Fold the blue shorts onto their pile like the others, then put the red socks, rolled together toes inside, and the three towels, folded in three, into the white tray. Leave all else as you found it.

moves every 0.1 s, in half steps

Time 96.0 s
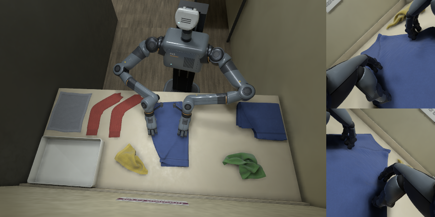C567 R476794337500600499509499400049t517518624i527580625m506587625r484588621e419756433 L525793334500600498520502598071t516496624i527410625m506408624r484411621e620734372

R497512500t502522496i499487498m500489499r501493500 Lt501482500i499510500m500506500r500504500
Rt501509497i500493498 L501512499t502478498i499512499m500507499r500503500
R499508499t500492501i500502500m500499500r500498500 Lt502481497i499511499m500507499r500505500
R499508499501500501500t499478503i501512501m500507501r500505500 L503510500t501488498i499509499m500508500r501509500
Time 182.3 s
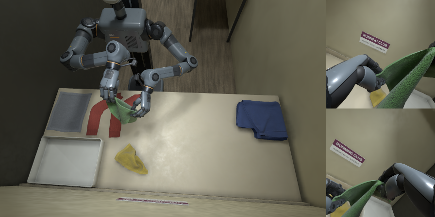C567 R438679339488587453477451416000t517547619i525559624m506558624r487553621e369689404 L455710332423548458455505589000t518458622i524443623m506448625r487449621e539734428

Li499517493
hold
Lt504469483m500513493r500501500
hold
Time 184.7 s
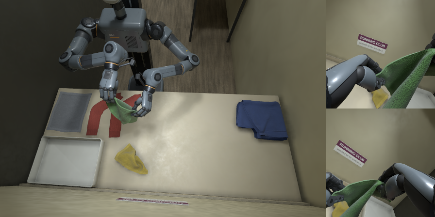C567 R437681339490588453483452414000t517547619i525559624m506558624r487553621e367691404 L457708332425554461462512592000t518459622i524443623m506448625r487451621e541731429

R492514500503486500500 L520486501491516475500
R492514500504484499500 L520486501491518475500
R493514501504484499500 L520486501493518477500
R493514501503484500500e471506507 L520486501493518477500
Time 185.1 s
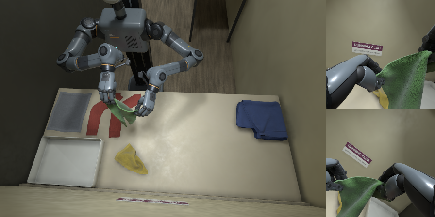C567 R436684339496589455493455411000t517547619i525559624m506558624r487553621e361694405 L462706333431565467477523594000t518459622i524443623m506448625r487451621e546723431

R494516500503486500500e476510506 L520488501494518476500
R496514498503486500500e481514506 L520488501494516476500
R499516499506486500500e486514505 L518488500493516477500
R499516499506486500500e484514503 L517488501493518477500
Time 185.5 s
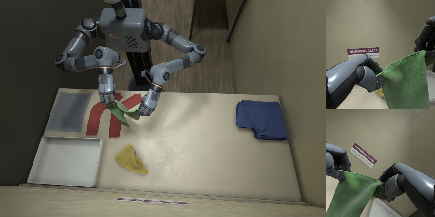C567 R435688339501590457503457410000t517547619i525559624m506558624r487553621e357697407 L466704333440575472494531595000t518459622i524443623m506448625r487451621e550714432

R499514496503488500500e486512505 L518486500491518475500
R499516499501488499500e484512506 L518488502491516475500e508464506
R500518500503488500500 L517486504493516477500
R499516499503488500500 L517486501493518477500
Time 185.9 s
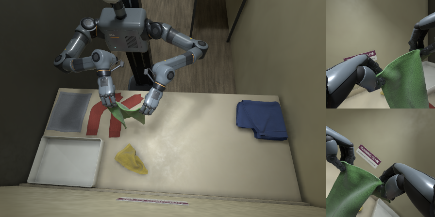C567 R435691338504591459510459409000t517548619i525559624m506558624r487553621e353699408 L470701333449582474510536593000t518458622i524443623m506449625r487451621e551707433

R500520497503488500500 L518490500493518477500
R502518496503488500500 L518488500493516477500
R502520496504488499500 L517488501491516475500
R503516497503488500500 L515488502493518477500
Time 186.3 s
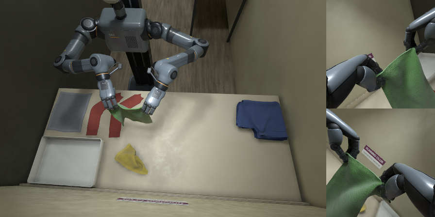C567 R435695337508592462518461410000t517548619i525559624m506558624r487553621e351702409 L474699333461588474529538588000t518458622i524443623m506449625r487451621e552703433

R503514497501490499500 L513490502494514481500
R501510499501492499500 L510492502496510487500
R500506500 L504496502499506493500
hold
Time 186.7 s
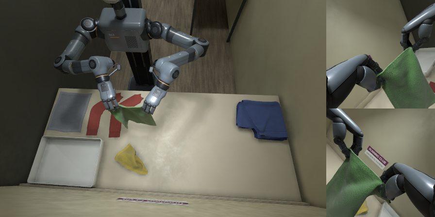C567 R436698337510593464524462410000t517548619i525559624m506558624r487553621e350704409 L477698333468591474540537584000t518458622i524443623m506449625r487451621e551701432

R500500500 L500500500
hold
hold
hold
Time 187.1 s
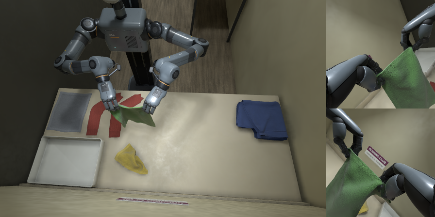C567 R436698337510593464524462410000t517548619i525559624m506558624r487553621e350704409 L477698333468591474540537584000t518458622i524443623m506449625r487451621e551701432

hold
hold
hold
hold
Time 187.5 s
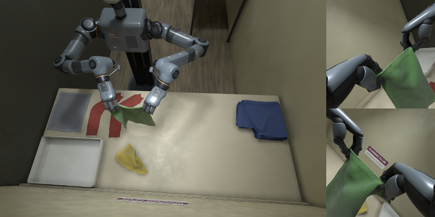C567 R436698337510593464524462410000t517548619i525559624m506558624r487553621e350704409 L477698333468591474540537584000t518458622i524443623m506449625r487451621e551701432

hold
hold
hold
hold
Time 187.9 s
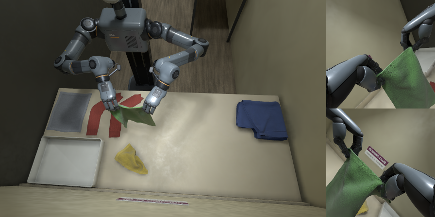C567 R436698337510593464524462410000t517548619i525559624m506558624r487553621e350704409 L477698333468591474540537584000t518458622i524443623m506449625r487451621e551701432

hold
hold
hold
hold
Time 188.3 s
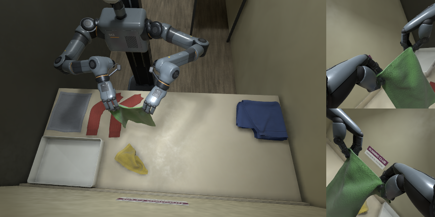C567 R436698337510593464524462410000t517548619i525559624m506558624r487553621e350704409 L477698333468591474540537584000t518458622i524443623m506449625r487451621e551701432

hold
hold
hold
hold
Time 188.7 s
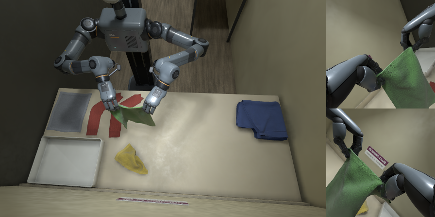C567 R436698337510593464523462410000t517548619i525559624m506558624r487553621e350704409 L477698333468591474540537584000t518458622i524443623m506449625r487451621e551701432

hold
hold
hold
hold
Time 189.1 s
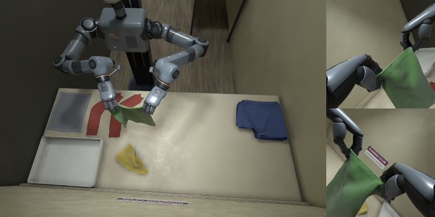C567 R436698337510593464524462410000t517548619i525559624m506558624r487553621e350704409 L477698333468591474540537584000t518458622i524443623m506449625r487451621e551701432

hold
hold
hold
hold
hold
